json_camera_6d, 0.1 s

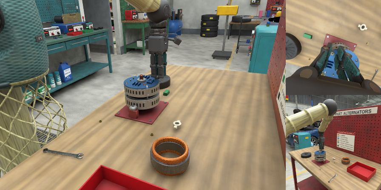R 64 -93 810, 4 91 42, -41 40 -82, 18. Camera 424, -4 -90 -42
{"arm": {"position": [0.064, -0.093, 0.810], "rotation": [0.913, 0.139, -0.383, -0.405, 0.396, -0.824], "gripper": 0.018}}

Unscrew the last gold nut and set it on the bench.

{"arm": {"position": [0.065, -0.081, 0.814], "rotation": [0.913, 0.135, -0.385, -0.406, 0.392, -0.826], "gripper": 0.018}}
